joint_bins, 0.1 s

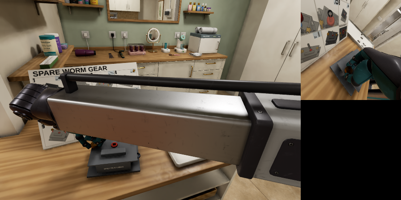R joints -75 84 309 -27 -109 131, 320 673 909, 0 0 -100, 52 -86 0, 19, tips 15 28 122, 25 62 123, 6 63 123, -7 28 64, -16 31 56. Torso joints 696. Base. Camera -37 476 1297, 87 3 -50, 6 -100 4

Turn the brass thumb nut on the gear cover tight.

127 128 120 121 138 111 55 128 128 128 128 128 128 128 129 128 128 128 128 128 128 128 128 128 128 128
